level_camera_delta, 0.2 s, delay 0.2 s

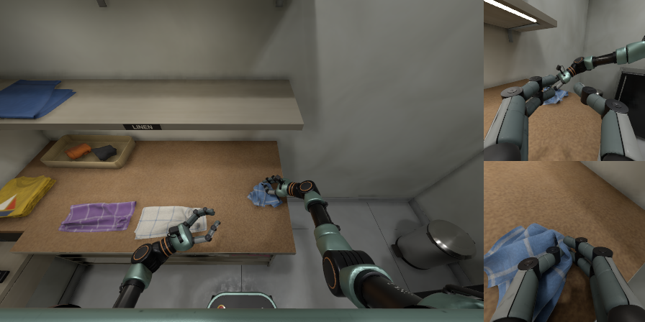R 119 763 489, -62 58 52, 51 -21 84, 0, tips 0 -4 146, 12 6 147, -12 7 148. L -101 619 256, 85 -10 52, 53 0 -85, 28, tips 0 23 145, 12 -22 146, -12 -22 146. Base. Head 0 50. Camera 1593, 0 77 64, 100 0 0

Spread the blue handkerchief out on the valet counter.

R501499500499500499533t500476499i500520499m500522498 L500500500500500500501t500500500i500500500m500500500 B500500500
